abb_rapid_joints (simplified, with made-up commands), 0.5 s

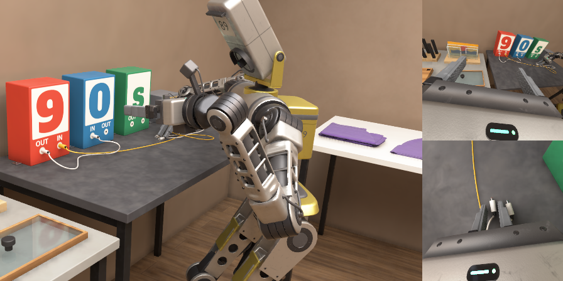R joints 86 118 -107 87 -44 63 -89, 253 -569 23, 50 41 -77, 63 -77 0, 24. L joints 25 57 33 101 -63 87 -30, 403 366 353, 58 -80 -16, -81 -59 -2, 110. Torso joints 364. Base. Camera 504 1348 580, -22 -93 -28, -97 21 9
T_ROB_R: MoveAbsJ [86.4,117.7,-106.6,86.8,-44.0,63.0,-88.8], v10, fine, tool0;
T_ROB_R: g_MoveTo 23.8;
T_ROB_L: MoveAbsJ [25.5,57.2,33.0,101.3,-62.9,86.8,-29.8], v10, fine, tool0;
T_ROB_L: g_MoveTo 110.0;
Set_torso [363.6];
Set_base [0.0,0.0,0.0];

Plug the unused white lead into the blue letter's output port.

T_ROB_R: MoveAbsJ [86.7,117.1,-108.1,86.6,-43.6,61.8,-89.4], v20, fine, tool0;
T_ROB_R: g_MoveTo 0.0;
Set_base [0.1,-0.1,0.0];
